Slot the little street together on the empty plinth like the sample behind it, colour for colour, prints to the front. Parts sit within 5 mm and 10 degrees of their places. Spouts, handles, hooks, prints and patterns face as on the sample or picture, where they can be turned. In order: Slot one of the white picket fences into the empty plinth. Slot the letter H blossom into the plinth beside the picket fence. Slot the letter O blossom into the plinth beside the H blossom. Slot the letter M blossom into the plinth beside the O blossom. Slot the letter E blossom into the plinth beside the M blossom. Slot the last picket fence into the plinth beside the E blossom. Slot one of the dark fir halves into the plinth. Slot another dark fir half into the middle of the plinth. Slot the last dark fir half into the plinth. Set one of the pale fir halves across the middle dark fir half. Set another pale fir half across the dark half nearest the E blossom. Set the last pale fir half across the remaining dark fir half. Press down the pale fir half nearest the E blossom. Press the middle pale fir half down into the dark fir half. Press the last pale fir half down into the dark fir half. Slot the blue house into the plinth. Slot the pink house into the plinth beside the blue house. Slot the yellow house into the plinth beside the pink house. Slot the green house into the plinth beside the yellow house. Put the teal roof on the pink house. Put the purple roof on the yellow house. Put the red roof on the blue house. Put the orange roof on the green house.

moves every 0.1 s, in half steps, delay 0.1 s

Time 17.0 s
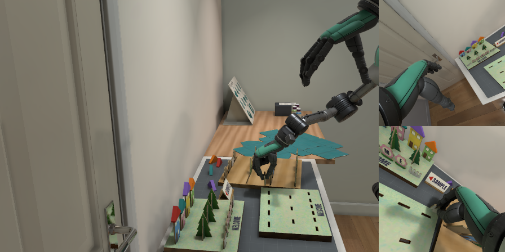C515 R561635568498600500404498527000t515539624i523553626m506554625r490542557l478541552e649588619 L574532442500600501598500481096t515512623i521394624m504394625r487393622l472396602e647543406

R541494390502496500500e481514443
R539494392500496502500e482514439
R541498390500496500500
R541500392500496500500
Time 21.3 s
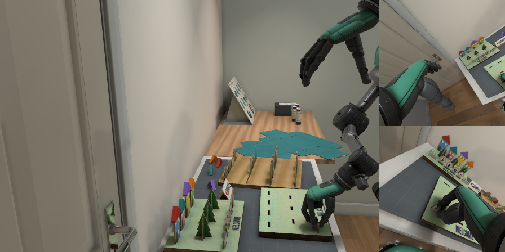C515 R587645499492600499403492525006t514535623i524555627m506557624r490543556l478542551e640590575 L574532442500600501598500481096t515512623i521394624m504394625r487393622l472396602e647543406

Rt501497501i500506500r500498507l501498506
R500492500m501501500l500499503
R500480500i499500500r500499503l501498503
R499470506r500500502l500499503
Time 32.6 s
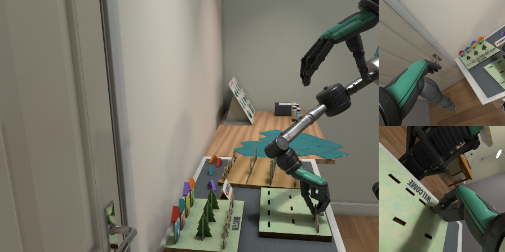C515 R590642512501596471598493482000t514541624i522554625m503554624r490543556l478542551e624570576 L574532442500600501598501481096t515512623i521394624m504394625r487393622l472396602e647543406

hold
R500516498
R502514498t503522491i499489496m500490496
R502506500t501507498i500496499m499496499
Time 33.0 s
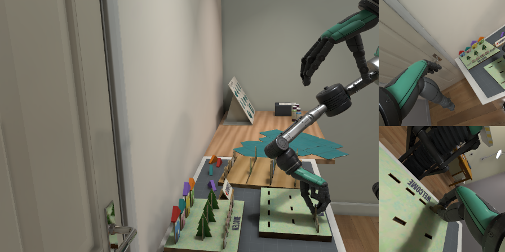C515 R590642512501596471598493482000t514542624i522554625m506554624r490543556l478542551e624570576 L574532442500600501598501481096t515512623i521394624m504394625r487393622l472396602e647543406

R502500500t499499500i499500500m499500500
R500498500t499499500i499501500m499501500
Rt500499499i499502499m499502499
Rt500499499i500503499m499502499
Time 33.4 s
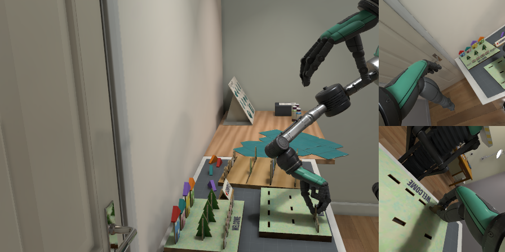C515 R590641512501596471598493482002t514539624i522556625m506555625r490543556l478542551e624571577 L574532442500600501598500481096t515512623i521394624m504394625r487393622l472396602e647543406

Rt500494500i500506500m500506500r500499501l500499501
Rt500492501i501505501r500500503
Rt501494501m501504501r500498506l500499503
R500488500i502501500r500499503l501498506
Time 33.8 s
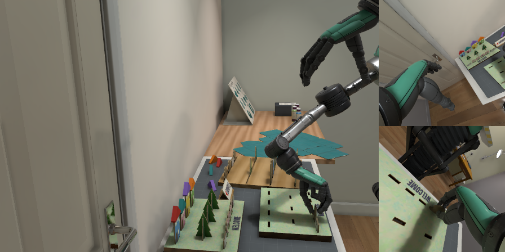C515 R590641512501596471598493482009t514536624i522560625m505559624r490543557l478542552e624571577 L574532442500600501598500481096t515512623i521394624m504394625r487393622l472396602e647543406

R500476500500502500500r500497504
R496466507500510500500r500499505l500500503
R492462519500522500500l500500502e493492562
R484464540500540500500r500500502
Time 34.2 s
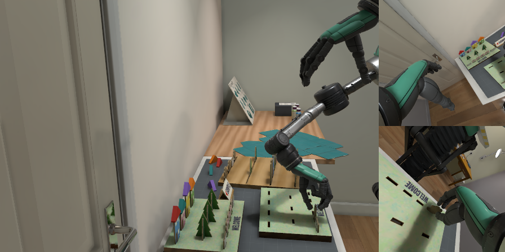C515 R590638512501596471598494481016t515531625i524562625m506562625r490540562l478539557e623570581 L574532442500600501598500481096t515512623i521394624m504394625r487393622l472396602e647543406

R475470560500552500500r500500501
R469478573500560500500
R466484575500562500500l501500501
R466488575500564500500e534498595
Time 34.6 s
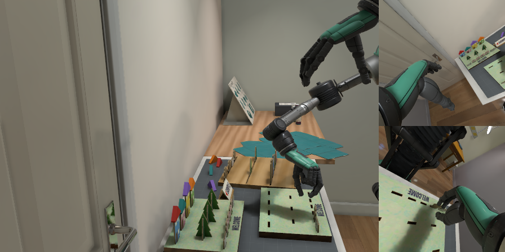C515 R584631523490596473586494448016t515531625i524562625m506562625r490540566l478540559e625570601 L574532442500600501598500481096t515512623i521394624m504394625r487393622l472396602e647543406

R466490575500564500500e537494589
R464490574500564500500
R464494574502562500500
R462494574502562500500
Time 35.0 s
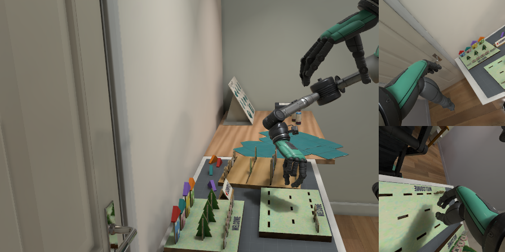C515 R577629538480596481554494416016t515531625i524562625m506562625r490540566l479540560e632569619 L574532442500600501598500481096t515512623i521394624m504394625r487393622l472396602e647544406

R464496574500562500500
R464496574500564500500
R464496576502564498500e535480548
R462496574502562498500e525478538
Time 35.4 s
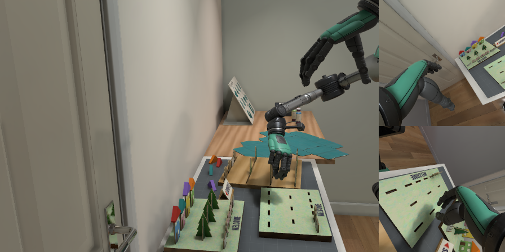C515 R569628554474596492513495401016t515531625i524562625m506562625r490540566l479540560e640568631 L574532442500600501598500481096t515512623i521394624m504394625r487393622l472396602e647543406

R462498574502562500500e524480533
R462500574500564500500
R460500575500564500500
R460498574500564500500
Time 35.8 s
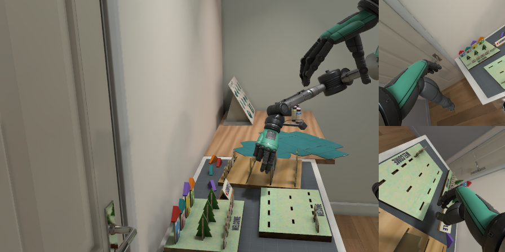C515 R562627568473596503475496403016t515531625i524562625m506562625r490540566l479540560e645564638 L574532442500600501598500481096t515512623i521394624m504394625r487393622l472396602e647543406

R462500574502564498500
R462500576502564498500
R460502575502564498500
R460504575502564500500
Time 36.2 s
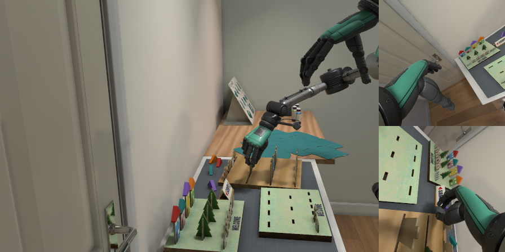C515 R553627585479597515431497428016t515531625i524562625m506562625r490540566l479540560e648563641 L574532442500600501598500481096t515512623i521394624m504394625r487393622l472396602e647543406

R460504574500564500500
R460506575500564498500
R460506575500564498500
R460508575502564498500
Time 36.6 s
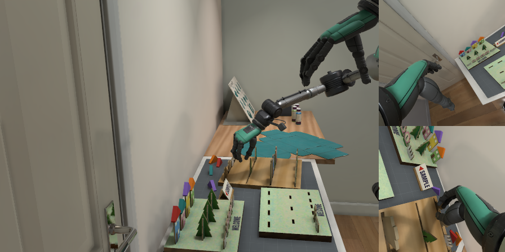C515 R546628599487597522409497459016t515531625i524562625m506562625r490540566l479540560e647566638 L574532442500600501598500481096t515512623i521394624m504394625r487393622l472396602e647543406

R460510575502564498500e464504466
R463512570502560498500
R467514563500554500500
R476516546500542500500
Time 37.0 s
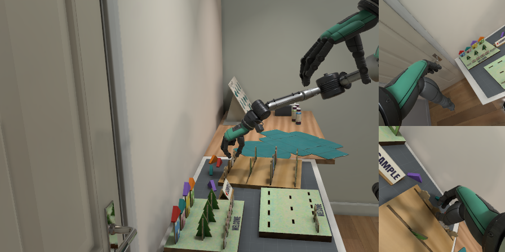C515 R537630616500597525400498507016t515531625i524562625m506562625r490540566l479540560e640567632 L574532442500600501598500481096t515512623i521394624m504394625r487393622l472396602e647543406

R485516532500530498500
R493510515502516498500
hold
hold
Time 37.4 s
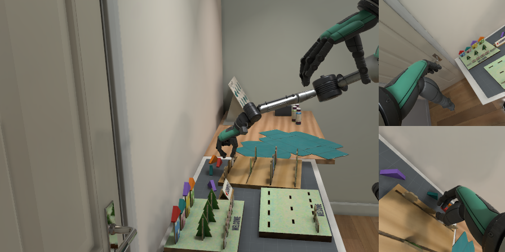C515 R534633623506597524405499530016t515531625i524562625m506562625r490540566l479540560e635568626 L574532442500600501598500481096t515512623i521394624m504394625r487393622l472396602e647543406

hold
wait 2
R500502498
hold
hold
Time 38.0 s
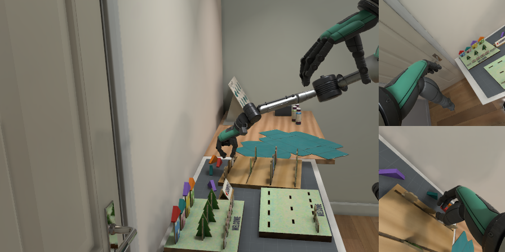C515 R534633623506597525405499530016t515531625i524562625m506562625r490540566l479540560e635568625 L574532442500600501598500481096t515512623i521394624m504394625r487393622l472396602e647543406

hold
R500502498
R500506498
R503514496498500500500
R502518498
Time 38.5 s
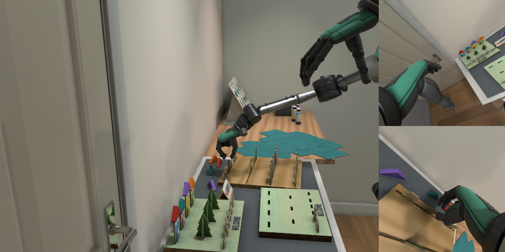C515 R534634623506597525405499530016t515531625i524562625m506562625r490540566l479540560e635568625 L574532442500600501598500481096t515512623i521394624m504394625r487393622l472396602e647543406

R502526498
R500530500t500504500i500498500m501498500
R500528500t500506500i500496500m501495500
R500518498i500496500m500495500
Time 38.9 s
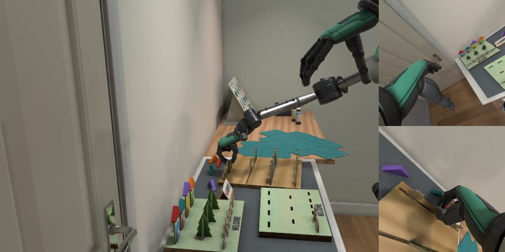C515 R534640623507597524405499530013t515533625i524561625m506561625r490540566l479540560e635570623 L574532442500600501598500481096t515512623i521394624m504394625r487393622l472396602e647543406

R500510500t500505500i500495500m500495500
Rt500505500i500495500m500495500
Rt500505500i500495500m500495500
Rt500501500i500495500m500499500
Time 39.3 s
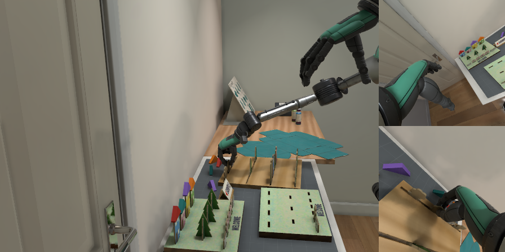C515 R534641623506597524405499530002t515538625i524555625m507555626r490540566l479540560e635571622 L574532442500600501598500481096t515512623i521394624m504394625r487393622l472396602e647543406

Rt500505499i499499500m500498499
Rt501510497i499498499m499496498r500500499l500500499
Rt502515495i498496498m499494497r500500497l500500497
Rt502515494i499494497m499493496
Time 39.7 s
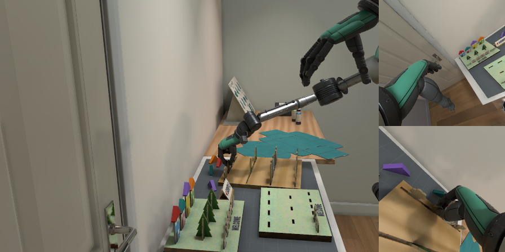C515 R534641622506597524405499530000t515539625i524555626m506555626r490540566l479540559e635571622 L574532442500600501598500481096t515512623i521394624m504394625r487393622l472396602e647543406

R502498500t501515494i499493497m500492496r500500497
R500488500t501514495r500500497l501501498
R501476496500498500500l501501498
R507464487500484500500r500500497l501501498
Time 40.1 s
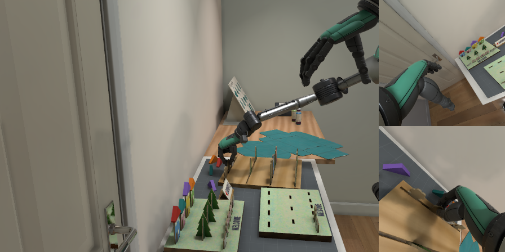C515 R534641623507597524405499530000t515540625i524554625m507554625r490540562l479540556e635571622 L574532442500600501598500481096t515512623i521394624m504394625r487393622l472396602e647543406

R518462473500466500500r500500497l500500498
R529466457500450500500e538484555
R536474442500442500500r500501497l500500498e541484551
R540480435500440502500e538486545
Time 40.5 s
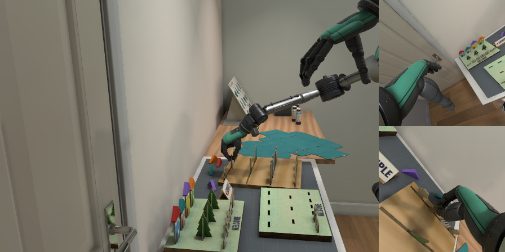C515 R537634618501597525401499510000t515540625i524554625m507554625r490540559l479541554e640569630 L574532442500600501598500481096t515512623i521394624m504394625r487393622l472396602e647543406

R542486433498438500500
R542490433498438500500r499501499l500501498
R540490433498438500500
R540492433498438500500
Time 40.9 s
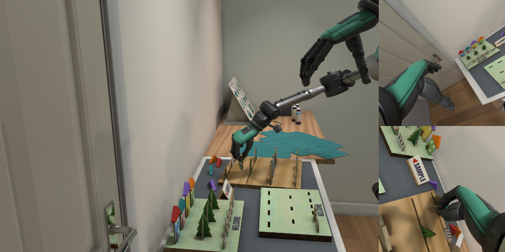C515 R546630603488597523407498463000t515540625i524554625m507554625r490541557l479541551e647566638 L574532442500600501598500481096t515512623i521394624m504394625r487393622l472396602e647543406

R540490435498438502500r500502499
R542494435498436500500
R540494435498436500500
R538494434498438500500
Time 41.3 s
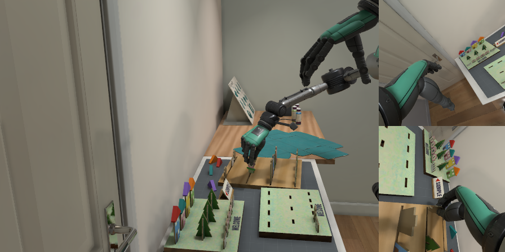C515 R553629591480597517428497431000t515540625i524554625m507554625r490543556l478542551e650564642 L574532442500600501598500481096t515512623i521394624m504394625r487393622l472396602e647543406

R538496432496438499500
R541496431496438499500
R540498433498438500500
R538498434498438500500e479506481
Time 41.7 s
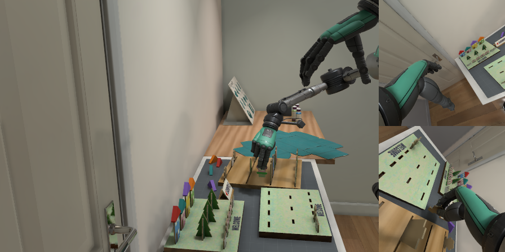C515 R562628575475597505469496405000t515540625i524554625m507554625r490543556l478542551e648563641 L574532442500600501598500481096t515512623i521394624m504394625r487393622l472396602e647543406

R538498434498438500500
R538498436498438500500
R538500434498438500500
R538500434498438500500
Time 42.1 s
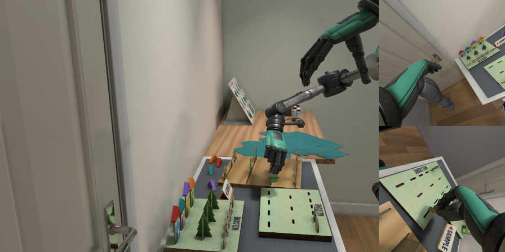C515 R570628562475597493512496401000t515540625i524554625m507554625r490543556l478542551e644565636 L574532442500600501598500481096t515512623i521394624m504394625r487393622l472396602e647543406

R538500434498438500500
R538502436498438500500
R536502434498438500500e456502444
R536504434500438498500
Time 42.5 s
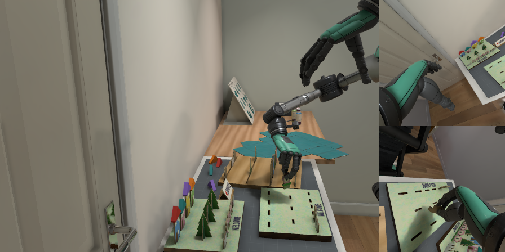C515 R577628550480596483548495413000t515540625i524554625m507554625r490543556l478542551e637568627 L574532442500600501598500481096t515512623i521394624m504394625r487393622l472396602e647543406

R536504434500438498500
R536506434500438498500
R536506436498440500500
R533508439498444500500
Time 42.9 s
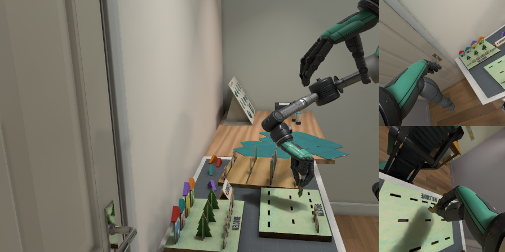C515 R586629534491596475584494446000t515540625i524554625m507554625r490543556l478542551e628569613 L574532442500600501598500481096t515512623i521394624m504394625r487393622l472396602e647543406

R530512445500448500500
R523514458500460500500
R516514473500472500500e487494452
R506510489500486500500
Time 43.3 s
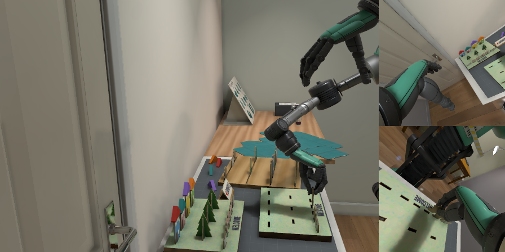C515 R592631525499596473596493474000t515540625i524554625m507554625r490543556l478542551e623569598 L574532442500600501598500481096t515512623i521394624m504394625r487393622l472396602e647543406

hold
hold
hold
hold
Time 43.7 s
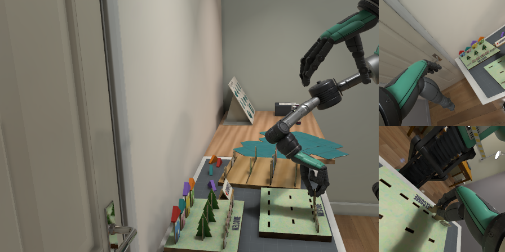C515 R592633523501596473598493480000t515540625i524554625m507554625r490543556l478542551e623568595 L574532442500600501598500481096t515512623i521394624m504394625r487393622l472396602e647543406

hold
R500512500
R500524500500500502500
R500526500
R500518500500500502500
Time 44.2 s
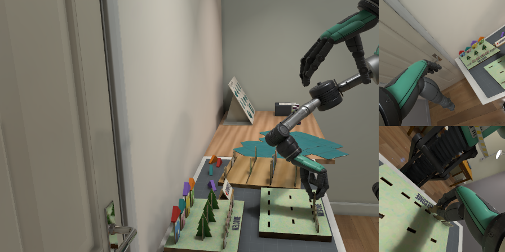C515 R592636523500596473598494480000t515540625i524554625m507554625r490543556l478542551e623569594 L574532442500600501598500481096t515512623i521394624m504394625r487393622l472396602e647543406

R500512500t502515495
R500510500
R500510500
R500510500
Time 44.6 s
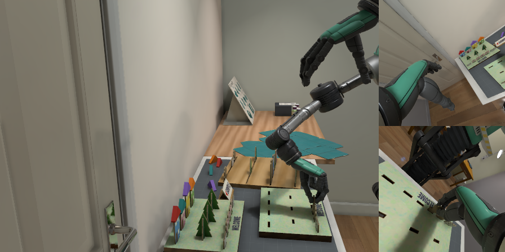C515 R592638523500596473598494480000t515540625i524554625m507554625r490543556l478542551e624570593 L574532442500600501598500481096t515512623i521394624m504394625r487393622l472396602e647543406

hold
hold
hold
R500508500496500499500t503522491i497490496m498489495r500500501l500500501
R500510500495500497500t504530486i496486494m498485492
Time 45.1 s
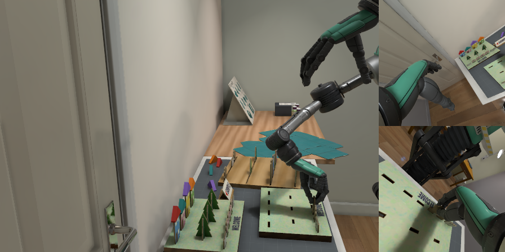C515 R592639523500596473598495480000t515540625i524554625m507554625r490543556l478542551e624571593 L574532442500600501598501481096t515512623i521394624m504394625r487393622l472396602e647543406

R500514500495500497500
R500518500i497485494r500500499
R502522500
R502526502
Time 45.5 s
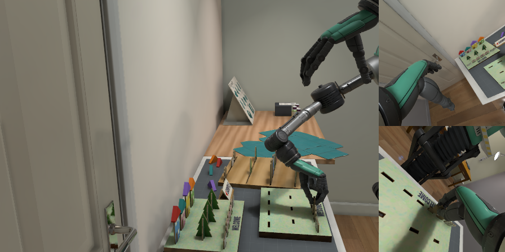C515 R592639523501595469598493481000t514541624i523554625m505554625r490543557l478542551e624572592 L574532442500600501598501481096t515512623i521394624m504394625r487393622l472396602e647543406

R501528504t505530485i496487494l500500499
R500526502
R500520502
hold
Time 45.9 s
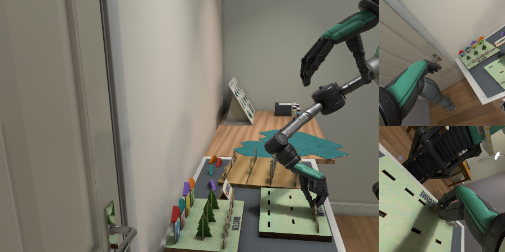C515 R592642523501595469598492481000t514542624i525554625m505555626r490543556l478542551e624572591 L574532442500600501598501481096t515512623i521394624m504394625r487393622l472396602e647543406

hold
hold
R502508500t504522490i497489495m500488494
R502500500t501508498i499496499m500496499
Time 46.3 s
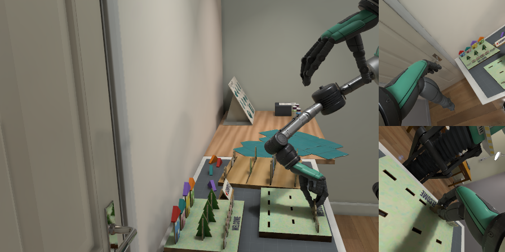C515 R592642523501595469598493481000t514542624i524554625m505555625r490543556l478542551e624572591 L574532442500600501598501481096t515512623i521394624m504394625r487393622l472396602e647543406

R500500498t500499500i500501500m500501500
Ri500501500m500501500
Rt500499500i500502500m500502500
R502500500t500498500i500502500m500502500
